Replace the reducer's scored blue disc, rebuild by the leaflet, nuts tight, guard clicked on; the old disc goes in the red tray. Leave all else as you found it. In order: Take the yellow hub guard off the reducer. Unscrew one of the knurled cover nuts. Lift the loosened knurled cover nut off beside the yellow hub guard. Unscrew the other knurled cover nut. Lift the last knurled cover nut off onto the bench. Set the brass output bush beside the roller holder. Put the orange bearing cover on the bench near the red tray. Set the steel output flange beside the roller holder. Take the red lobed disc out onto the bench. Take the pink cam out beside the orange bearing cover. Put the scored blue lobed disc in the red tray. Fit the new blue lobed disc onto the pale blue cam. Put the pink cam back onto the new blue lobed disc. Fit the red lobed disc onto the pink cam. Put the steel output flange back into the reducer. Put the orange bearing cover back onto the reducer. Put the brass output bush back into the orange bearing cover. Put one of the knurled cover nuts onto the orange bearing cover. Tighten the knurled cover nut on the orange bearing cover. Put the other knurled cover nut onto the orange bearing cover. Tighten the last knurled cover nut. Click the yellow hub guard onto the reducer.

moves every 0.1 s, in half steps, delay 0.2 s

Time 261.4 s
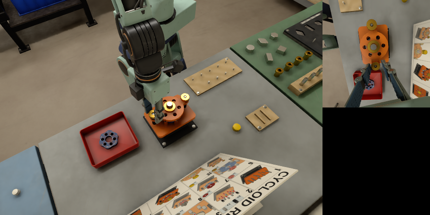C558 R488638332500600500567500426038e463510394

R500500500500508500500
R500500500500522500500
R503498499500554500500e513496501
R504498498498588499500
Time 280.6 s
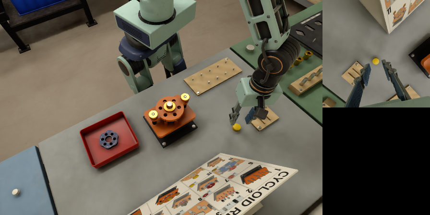C558 R561655334499600500400499492042e517521377

R498508499
hold
hold
R500500500
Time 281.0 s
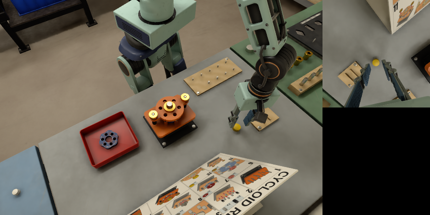C558 R560658334499600500401499488042e518523375

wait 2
R500510500e495506493
R502520501
R502526501
R503528499498500499500
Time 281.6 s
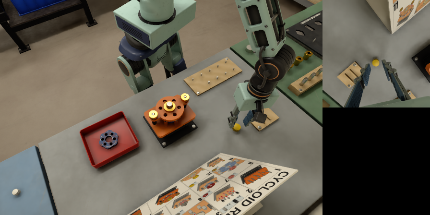C558 R560660334499600500401499488042e517524375

R501524498
R500514500500500500460
R500506500500500500460
R500504500500500500460
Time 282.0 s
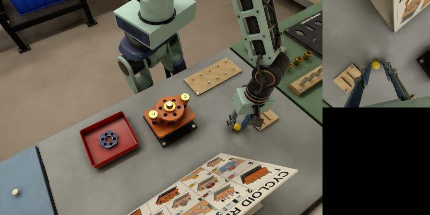C558 R561665334500600500401500488042e519527372

hold
hold
hold
hold
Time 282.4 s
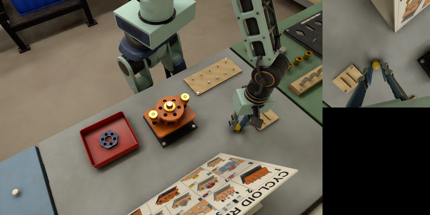C558 R561666334500600500401500488026e519527372

R500490500
R497476501500498500500
R489452503500492500500
R477432503500488500500
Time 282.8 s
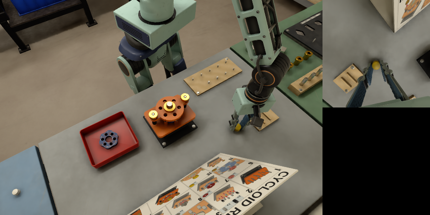C558 R561664334500600500401500488026e519527372

R455428506500486500500
R429436510502484501500
R415444511502484501500
R408454511502484501500
